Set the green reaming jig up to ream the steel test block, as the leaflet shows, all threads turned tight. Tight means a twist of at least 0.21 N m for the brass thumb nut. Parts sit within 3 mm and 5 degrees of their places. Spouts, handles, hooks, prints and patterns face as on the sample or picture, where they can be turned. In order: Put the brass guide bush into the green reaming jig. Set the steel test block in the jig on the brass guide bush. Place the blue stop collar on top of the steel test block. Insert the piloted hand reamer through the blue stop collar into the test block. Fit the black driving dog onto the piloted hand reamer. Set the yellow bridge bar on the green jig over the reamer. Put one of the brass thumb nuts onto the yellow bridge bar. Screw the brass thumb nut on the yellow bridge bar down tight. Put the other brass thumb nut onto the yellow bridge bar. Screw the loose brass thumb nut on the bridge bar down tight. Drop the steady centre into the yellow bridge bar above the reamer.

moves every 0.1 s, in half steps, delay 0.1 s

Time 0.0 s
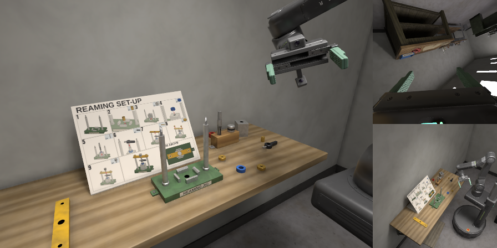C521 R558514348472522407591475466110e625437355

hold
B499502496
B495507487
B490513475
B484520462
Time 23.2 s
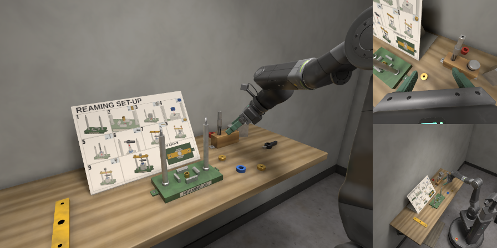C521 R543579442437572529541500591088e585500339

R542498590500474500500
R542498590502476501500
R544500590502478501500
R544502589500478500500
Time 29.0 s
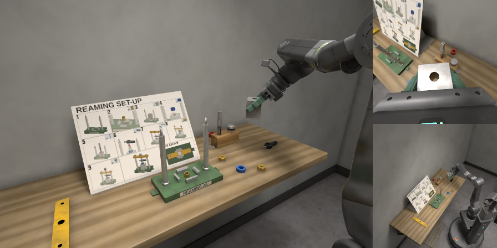C521 R560558441436572527538500592063e589500336

R452482408500522500500
R447492411500522500500
R441504418500522500500
R438514423499522502500
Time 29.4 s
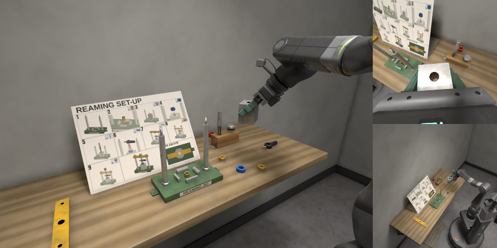C521 R548558422442573537554500584063e590497311

R434522428499522502500
R432530434500522500500
R431532437500520500500
R428532441500520500500
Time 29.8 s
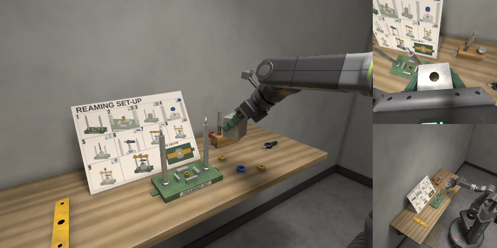C521 R533565407449573547567500574063e599499298

R425532444500520500500
R421534449499520502500
R417536456499518502500
R414536466500518500500
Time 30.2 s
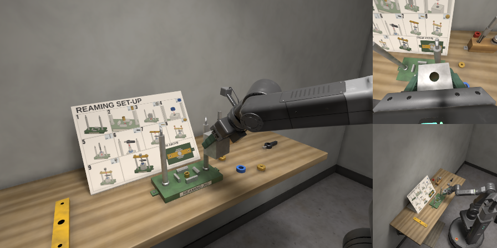C521 R516575396457572554578500563063e604499303

R416534487500516500500
R422528510500514500500
R442518533500512500500
R464510542502510501500
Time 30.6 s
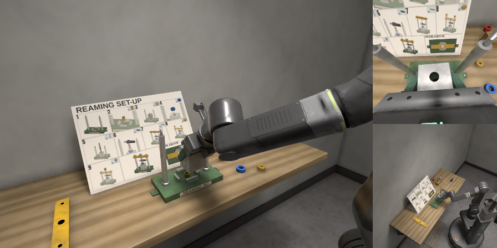C521 R498583394463573558584500554063e588497314

R488514532502508501500
R500520513500506500500
R505512504
hold
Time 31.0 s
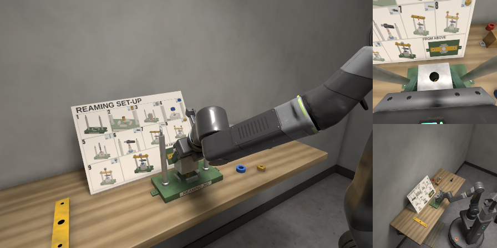C521 R494589400466572560587500549063e578498319

hold
hold
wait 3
R504490499
hold
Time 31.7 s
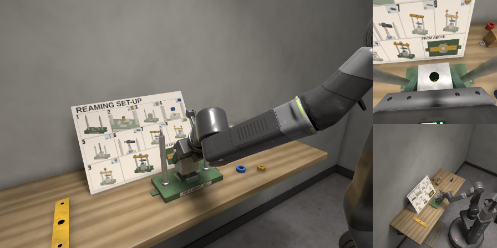C521 R495589400466573560587500549063e577498320

hold
hold
R503506497502500501500
R503518497
R503522497
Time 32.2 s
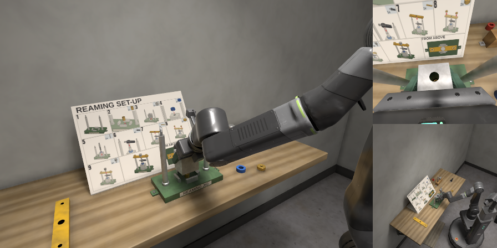C521 R495590400466572560587500549063e577498320

R501514496
R501512496
R503510497
R503504497
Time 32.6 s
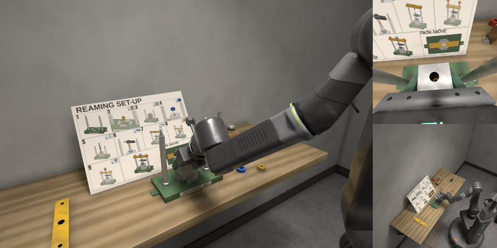C521 R494596400466572560587500549063e574499323

hold
R503494497
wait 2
R503492497
R502498499500500500516
hold
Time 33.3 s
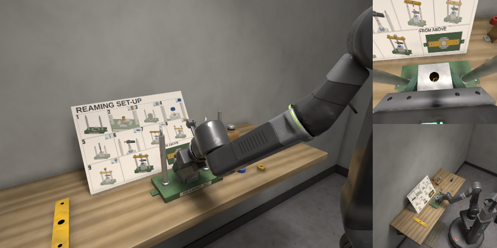C521 R495597400466572560587500549063e573499323

hold
hold
hold
hold
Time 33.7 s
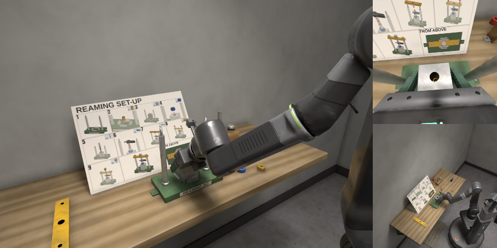C521 R495597400466572560587500549079e573499323

hold
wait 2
R508486488
R516470476
R524452461
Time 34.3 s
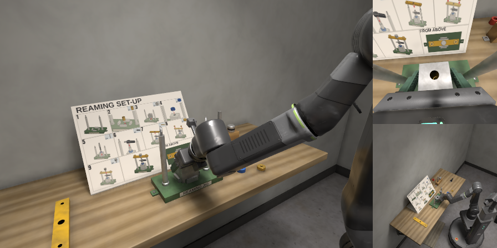C521 R495595398466572560587500549079e574499322

R530444455500500500474
R539446462
R549454475498496499500
R571460488498494499500
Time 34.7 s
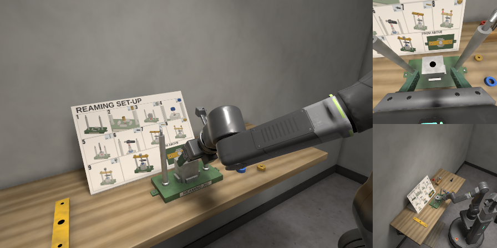C521 R503584390466572560587500550079e588497314

R590464498498494499500
R601478512497492497500
R602494522497492497500
R598514536497492497500
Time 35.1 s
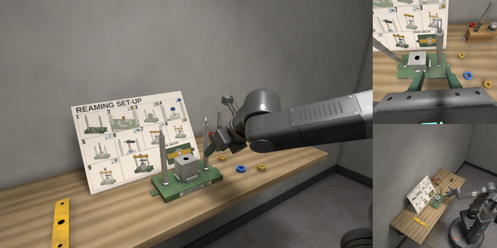C521 R522578391463574556584500555053e606499304

R591532544497492497500
R580550553497492497500
R571562557497492497500
R557564555499494496500
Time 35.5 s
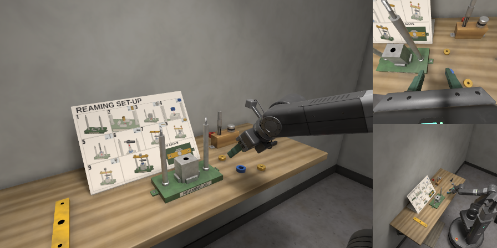C521 R541586400460575552579501561053e605500297

R544560547499496496500
R524552532499498498500
R506542521
R499522510
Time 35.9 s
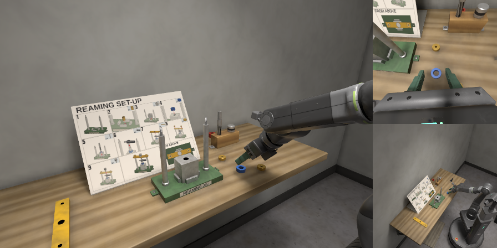C521 R548598409459576550578500563053e593497307

R501506502
hold
hold
R500500500
R500500500500498500500
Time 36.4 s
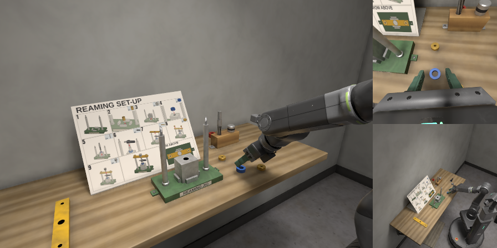C521 R548600409460577550578500563053e592497310

R497510503
R493528508
R490536512
R491534510
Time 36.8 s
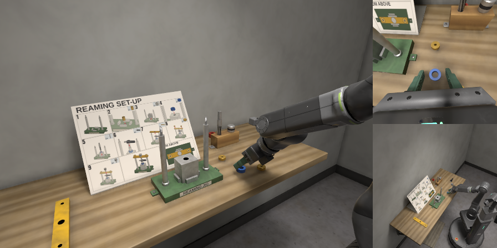C521 R547604411459577550577500564053e590497313

R496522507
R499510502
hold
hold
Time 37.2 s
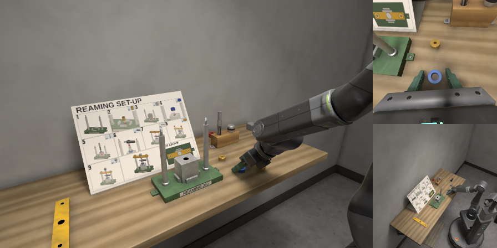C521 R545608412459577550577500564053e587497319

R500498500500500500460
R500498500500500500460
R500500500500500500460
hold
R502500501500500500467
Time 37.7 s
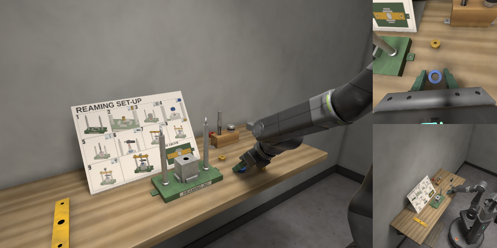C521 R545608412459577550577500564033e587497319

hold
hold
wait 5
R498500499
hold
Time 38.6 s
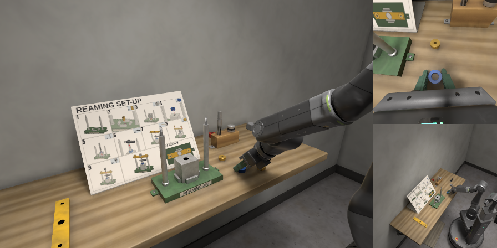C521 R546608412459577550577500564033e587497319

hold
hold
R501484498
R499464498
